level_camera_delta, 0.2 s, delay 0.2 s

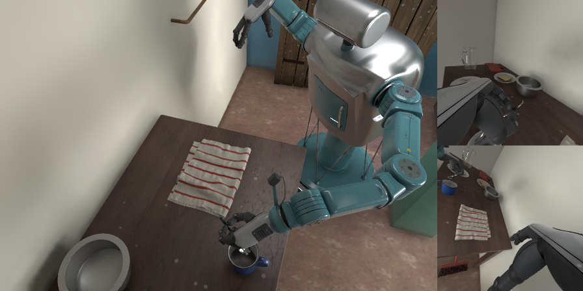R 90 557 884, 0 100 0, -90 0 -43, 96, tips 15 -12 123, 21 106 124, 4 106 125. L -22 719 306, -61 65 45, 60 0 80, 0, tips 18 -36 106, 19 -54 108, 6 -43 69. Camera 903, -4 78 62, 100 5 0

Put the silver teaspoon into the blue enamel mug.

R500500500 L498540500t501497499i501503498m500500501
